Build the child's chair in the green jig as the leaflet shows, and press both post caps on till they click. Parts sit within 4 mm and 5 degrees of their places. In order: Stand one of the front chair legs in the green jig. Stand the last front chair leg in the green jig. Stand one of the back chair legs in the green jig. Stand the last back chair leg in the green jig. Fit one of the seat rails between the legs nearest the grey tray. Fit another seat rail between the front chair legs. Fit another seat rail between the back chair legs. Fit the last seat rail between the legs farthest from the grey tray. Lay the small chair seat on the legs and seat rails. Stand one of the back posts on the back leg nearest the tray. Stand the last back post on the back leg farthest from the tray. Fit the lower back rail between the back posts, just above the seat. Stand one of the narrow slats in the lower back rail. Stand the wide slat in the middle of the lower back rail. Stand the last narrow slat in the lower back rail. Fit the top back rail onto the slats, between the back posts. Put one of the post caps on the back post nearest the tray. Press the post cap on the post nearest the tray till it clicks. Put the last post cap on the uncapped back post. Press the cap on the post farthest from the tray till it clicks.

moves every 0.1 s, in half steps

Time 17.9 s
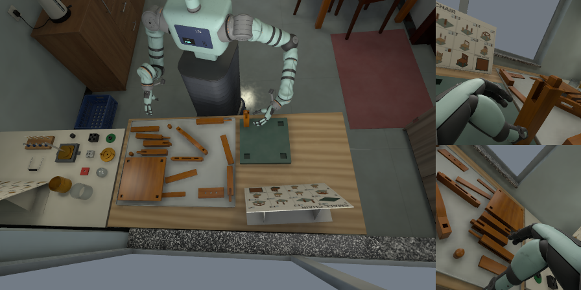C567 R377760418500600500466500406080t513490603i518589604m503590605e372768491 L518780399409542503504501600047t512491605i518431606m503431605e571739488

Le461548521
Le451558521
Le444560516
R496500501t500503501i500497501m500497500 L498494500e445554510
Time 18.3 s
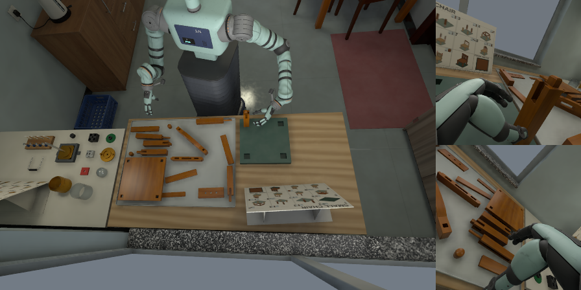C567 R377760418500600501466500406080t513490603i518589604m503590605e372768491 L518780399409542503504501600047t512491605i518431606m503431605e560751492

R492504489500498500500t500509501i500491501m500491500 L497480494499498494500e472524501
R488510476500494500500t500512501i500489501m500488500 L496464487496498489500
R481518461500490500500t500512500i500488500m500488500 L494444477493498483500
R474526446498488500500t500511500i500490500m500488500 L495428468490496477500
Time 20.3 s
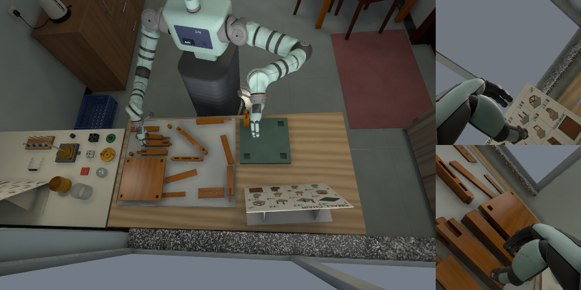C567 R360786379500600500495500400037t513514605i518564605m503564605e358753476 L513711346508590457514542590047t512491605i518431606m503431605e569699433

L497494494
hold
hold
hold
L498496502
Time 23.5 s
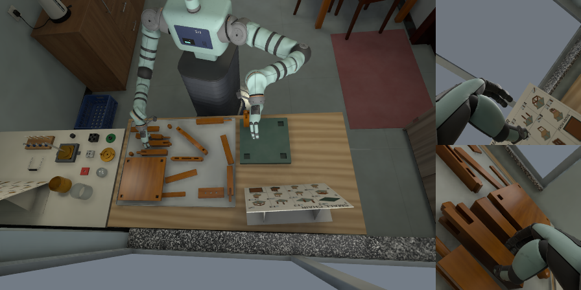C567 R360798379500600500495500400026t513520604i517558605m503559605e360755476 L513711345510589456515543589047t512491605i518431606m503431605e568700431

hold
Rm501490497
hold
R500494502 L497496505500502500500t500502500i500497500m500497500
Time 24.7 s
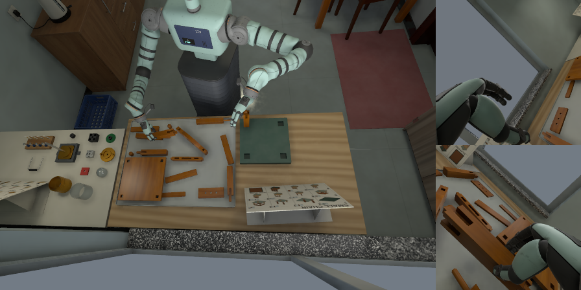C567 R379774382521598499516496401025t513520604i515558605m504558605e358753475 L491716364471589464547546575057t512495605i518426606m503426605e573705440

R593442512496466466500 L432514563504550524500
R593442512496466466500 L432514563504550524500e489548498
R593444512496464464500 L431514561504550524500e482558491
R593444510496464464500 L429512561504550524500e473566484
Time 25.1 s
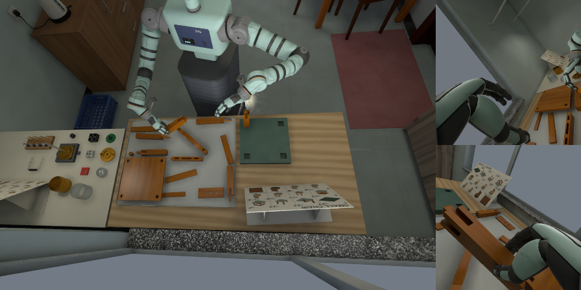C567 R400762384544590505539486409026t512520604i515558605m504558605e362752471 L476719377446582482563554556057t512495605i518426606m503426605e571715440

R595444510496466466500 L429514561504550522500e462578478
R593446512498466466500 L429514561502550522500e451584476
R589446511496466466500e523484468 L429514559504548522500
R585448510496468468500e513476467 L432516554503544520500
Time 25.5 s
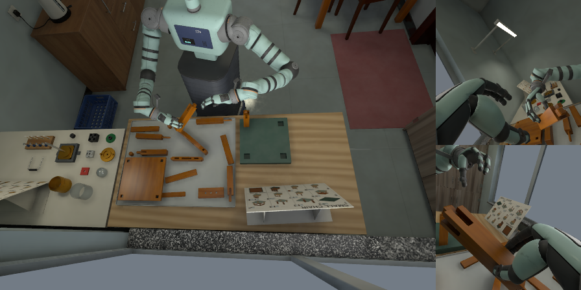C567 R421750386561577516556472422026t512520604i515558605m504558605e368749464 L460723390431572507570563533057t512495605i518426606m503426605e562731436

R573458510498474474500e507474470 L442520541502532514500
R558464508498480478500e506474475 L450522529501518508500
R542472507499484482500e509482480 L465520518501508504500
R530480507498490488500e508488486 L478516512
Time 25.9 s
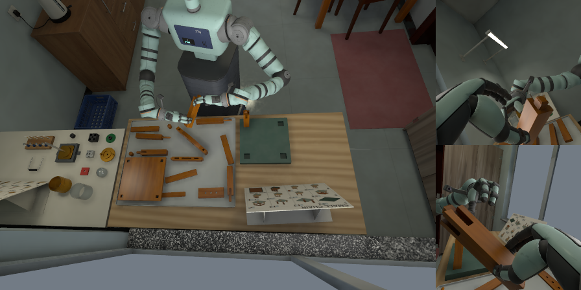C567 R432744387568569524562463430026t512520604i515558605m504558605e370744459 L452727396429568516570567525057t512495605i518426606m503426605e553740433

R515490505499496494500t502532488i502479493m500491497e503492491 L489506508
L497498505
R498496502
R498496502
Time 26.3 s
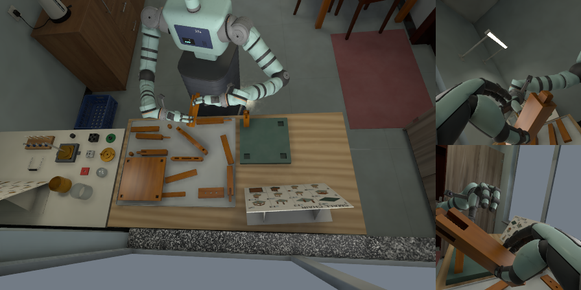C567 R434743387570567525562461432025t509520604i520557605m504560605e370744458 L450729396429568516570567525057t512495605i518426606m503426605e552741433

Rt506532487i498481493m500489496 L496498503
L495502505496498501500
L492508510492496501500
Rt508532487 L482516515488494502500
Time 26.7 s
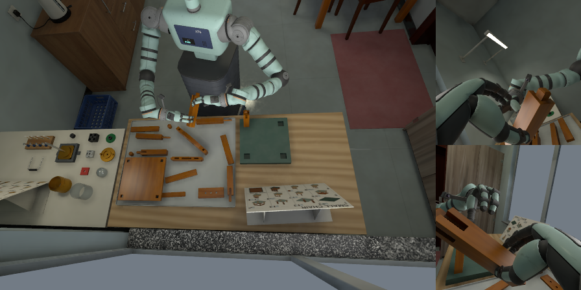C567 R434743387570567525562461432025t509520604i520557605m504560605e370744458 L449730397428568512569569524057t512495605i518426606m503426605e552743434

L476522516488494502500
L475522510
L477518506498500498500
L480514503498500498500
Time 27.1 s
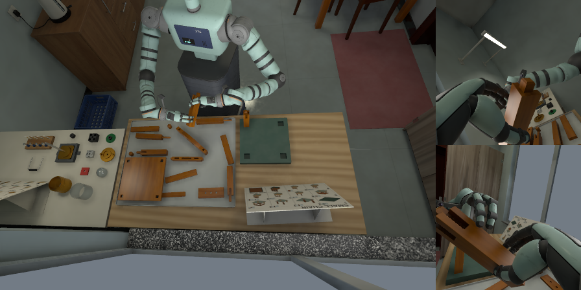C567 R434743387570567525562461432026t511520604i520557605m504559605e370744458 L444736398427568507568570522057t512495605i518426606m503426605e549747436

L485510505
Rt507532487i497481493
hold
hold
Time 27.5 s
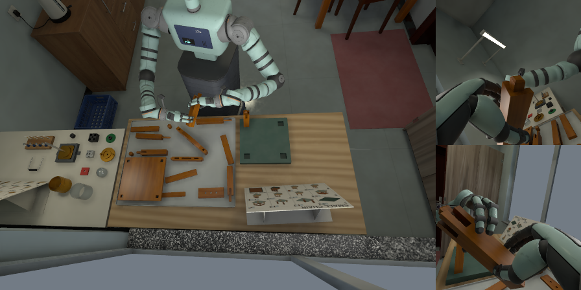C567 R434743387570567525562461432026t513520604i518558605m503559604e370744458 L442737399427568507568570522057t512495605i518426606m503426605e547748436

L498498502t500499500i500501500m500503500
Lt500497500i500504500m500505500
hold
Ri500479493m500491497 Lt500497500m500505500
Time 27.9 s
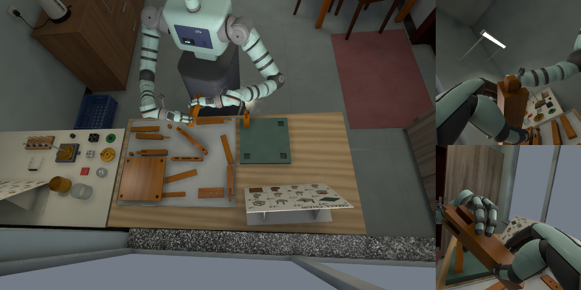C567 R434743387570567525562461432025t514520604i517558605m503558604e370744458 L442737399427568507568570522051t512493605i518430606m503430605e547748436

Lt500497500i500504500m500505500
Li500504500m500505500
Lt500497500i500504500m500505500
Lt500497500i500505500m500505500
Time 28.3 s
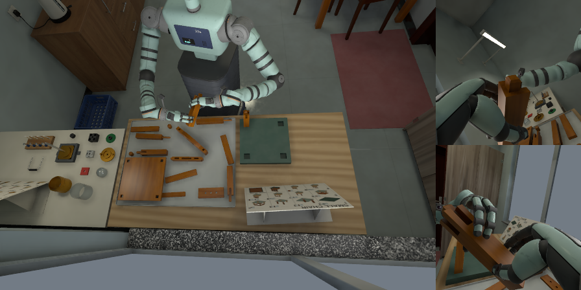C567 R434743387570567525562461432025t514520604i518558605m503558604e370744458 L442737399427568507568570522043t512490605i518434606m503436605e547748436

Lt500496500i500505500m500505500
Li500506500m500505500
Lt500496500i500506500m500505500
Lt500495500i500507500m500505500
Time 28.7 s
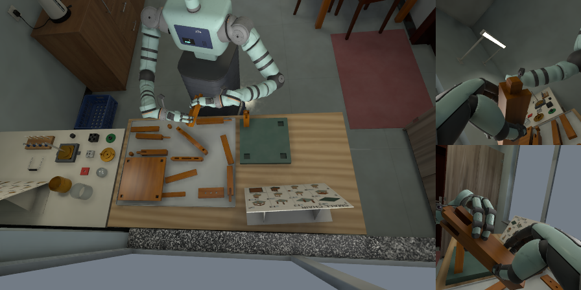C567 R434743387570567525562461432025t514520604i518558605m503558604e370744458 L442737399427568507568570522033t512486605i518441606m503442605e547748436

Lt500494500i500507500m500505500
Lt500494500i500507500m500500499
Lt501493499i500505499m500503499
Lt502481495i499512496m500507497
Lt503470490i499519492m501511496
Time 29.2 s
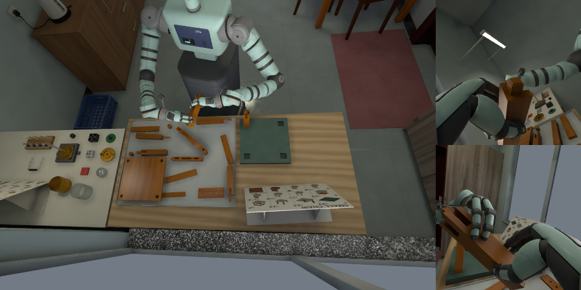C567 R434743387570567525562461432025t514520604i518558605m503558604e370744458 L442737399427568507568570522028t513484605i518444606m503443605e547748436

Rt503532487 Lt503467488i499521491m501512496
Lt503467488i499523491m501513496
hold
Lm500513495
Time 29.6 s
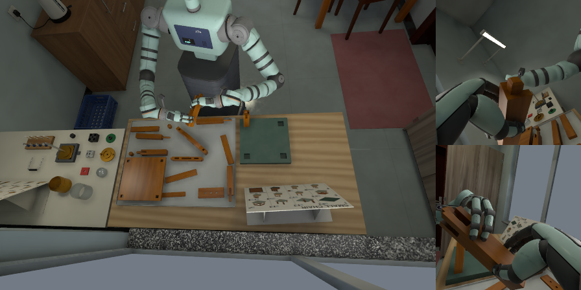C567 R434743387570567525562461432025t514520604i519558605m503558604e370744458 L442737398427568507568570522026t513483605i520445606m504444605e547748436

Lt503466487
hold
Rt501525492i499484495m500493498
Rt500509498i499494498m500498499
Rt500499500i500501500m500501500
Rt500499500
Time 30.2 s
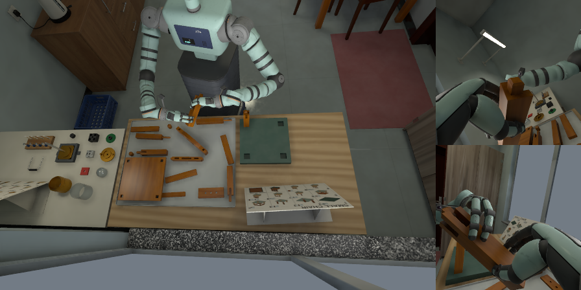C567 R434743387570567525562461432028t514518605i518559605m503559604e370744458 L442737398427568507568570522026t513483605i520446606m504444606e547748436

Rt500499500i500502500m500502500
Rt500499500i500503500m500503500 Lt505466487
Rt500495499i500506500m500506500
Rt499489499i500510500m500511501
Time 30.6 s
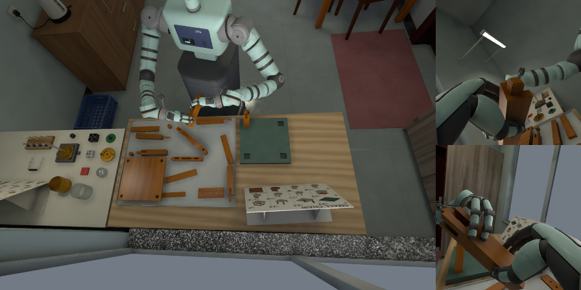C567 R434743387570567525562461432034t514515605i518562605m503562604e370744458 L442737399427568507568570522026t513484605i521446606m504444606e547748436

Ri500507500m500508501
Rt499495500m500504500
Rt499500501i499501500
hold
R498496502t500502500
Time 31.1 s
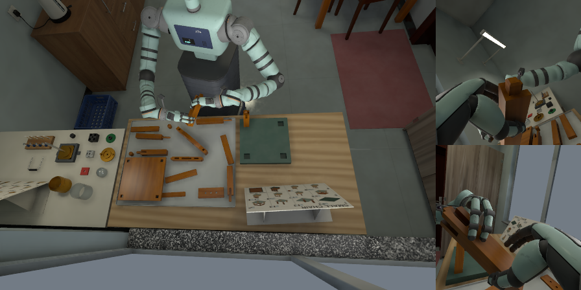C567 R434743387570567525562461432048t513508605i518569605m503569605e370744458 L442737399427568507568570522026t514484605i521446606m504444606e547748436

R490488500
R481480497
R473472495
R468468491
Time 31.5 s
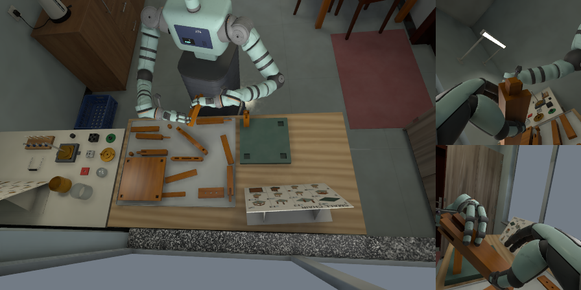C567 R430739386570567525562461432047t513509604i517569605m503569605e368741457 L442737399427568507568570522026t514484605i521446606m504444606e547748436

R472472493
R481480497
R490488500
R496494503
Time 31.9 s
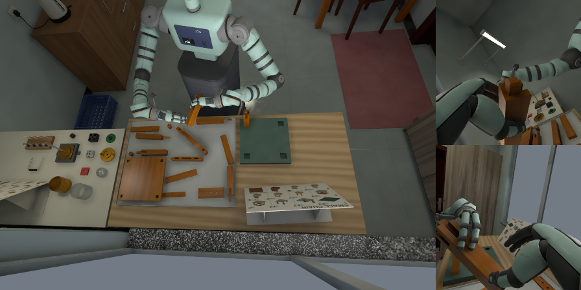C567 R427736384570567525562461432047t513509604i517569605m503569605e366738456 L442737399427568507568570522026t514484605i521446606m504444606e547748436

hold
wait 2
B501506504
B502517511
B503529518
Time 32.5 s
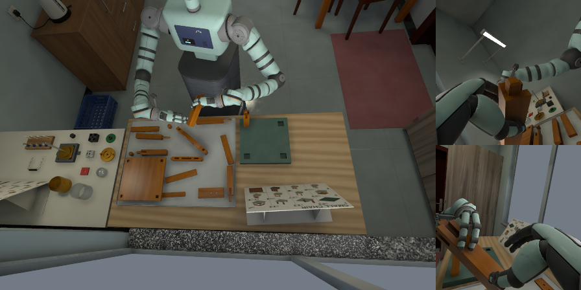C567 R430735383570567526563461433047t513509604i517569605m503569605e369738453 L445737398428569506568569523026t514484605i521446606m504444606e551748436

B504540524
Lt505466487i496523490 B504550530
B505557535
B505561537
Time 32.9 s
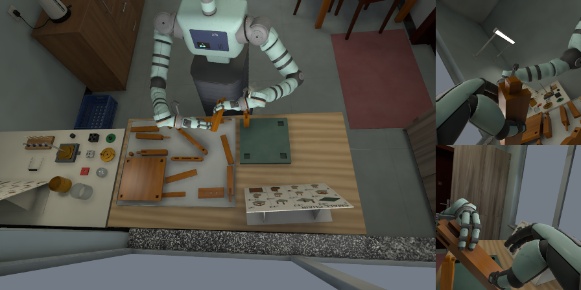C567 R462736372567567533569461438047t513509604i517569605m503569605e394738437 L476737388427568499565570529026t515484605i519446606m504445605e577748437

B505562538
B505562538
B505560537
Lt501466487i498523490m500510496 B505554533
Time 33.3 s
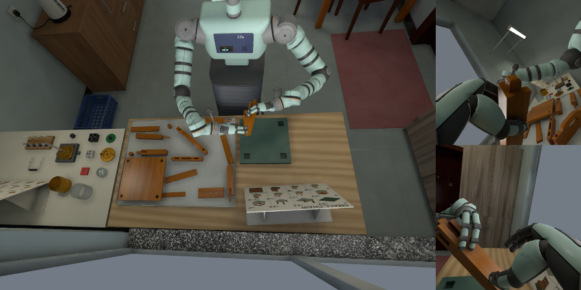C567 R503736364562567540576462447047t513509604i517569605m503569605e427738420 L515737381428568491561570536026t516484605i519445606m504445605e609748441

B504546529
B503537523
Lt500466487i503521491 B503526516
B502514508
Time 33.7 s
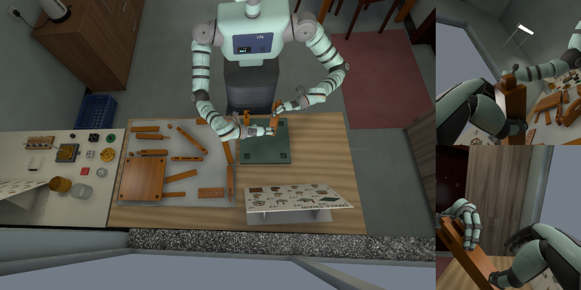C567 R529736361559567545579462453047t513509604i517569605m503569605e448738411 L540737379428568486558570541025t517483605i513445605m503447605e628748445

Lt497467487i504522491
hold
hold
Lt497467487
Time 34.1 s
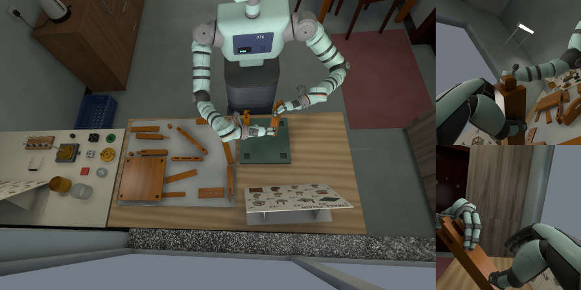C567 R529735361559567545579461453047t513509604i517569605m503569605e450738411 L539737379429569485559570541025t516483605i513445605m503446605e630748445

hold
Lt497467487
hold
hold
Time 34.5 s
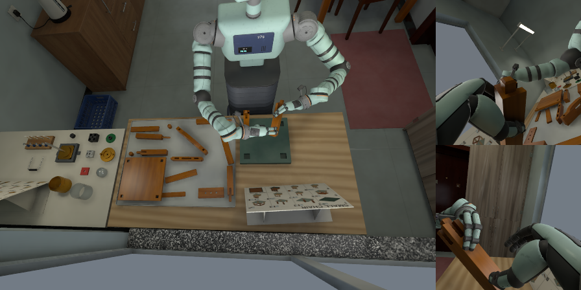C567 R530735361559567545579462453047t513509604i517569605m503569605e450738411 L541737379428568485558570541026t512483604i513445605m503445605e630748445

hold
hold
L503504506506496501500
L509512511516490504500
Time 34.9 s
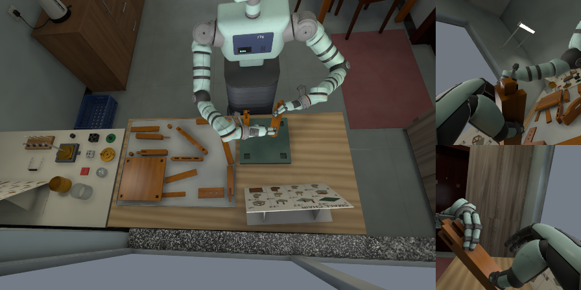C567 R529735361559567545579461453047t513509604i517569605m503569605e450738411 L541738379429569486558569543026t511483604i513445605m503445605e630748446

L516520518526486505500
L519528525533482506500t501467488i504523491m501511495
L523534529539476507500
L526540532543472508500e517498555
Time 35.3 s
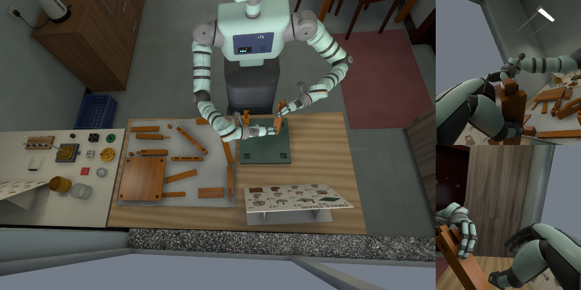C567 R529735361559567545579461453047t513509604i517569605m503569605e450738411 L545744384427568492547558567026t509483604i513445605m503445605e635747455

L526542532545472510500e511504558
L526542532545474510500e507502555
L526540532545474508500e503502553
L526540532547472508500e499504552
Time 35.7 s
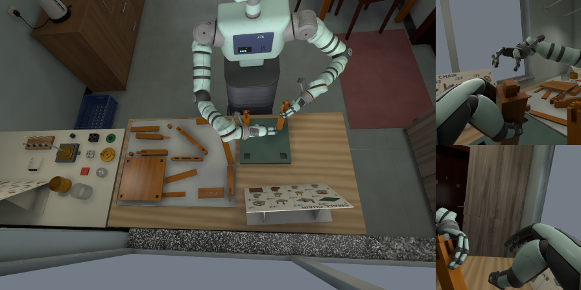C567 R529735361559567545579461453047t513509604i517569605m503569605e450738411 L551754391423563500526533591026t508483604i513445605m503444605e637747468

L527540530545474508500e498506550
L525540527541476507500e496504544
L515544522531482506500t506467488
L510546515520488503500
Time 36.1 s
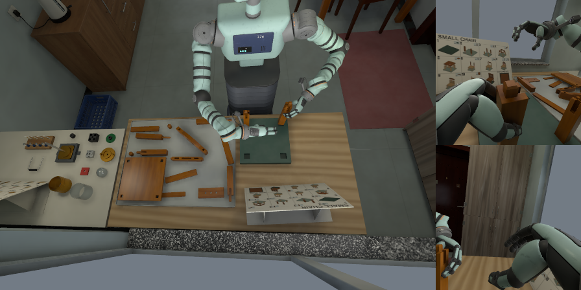C567 R529735361559567545579461453047t513509604i517569605m503569605e450738411 L557764396418558504508504600026t507483604i513445605m503444605e636748478

L505540509
L499528504502498500500
L498512502
hold
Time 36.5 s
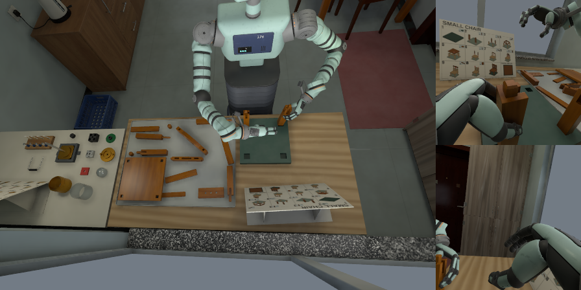C567 R529735361559567545579461453047t513509604i517569605m503569605e450738411 L557771397418557504505500600026t508483604i513445605m503444605e634750481

hold
Lt507467488
L498496502500500498500
L496496501503500494500
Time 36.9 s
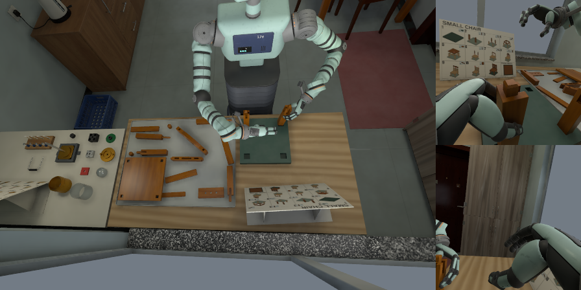C567 R530735361559567545579461453047t513509604i517569605m503569605e450738411 L557771397418557504505500600026t509483604i513445605m503444605e634750481

L492496501503498492500
L490496499503498488500
L490494499504498486500
L490494499503498488500
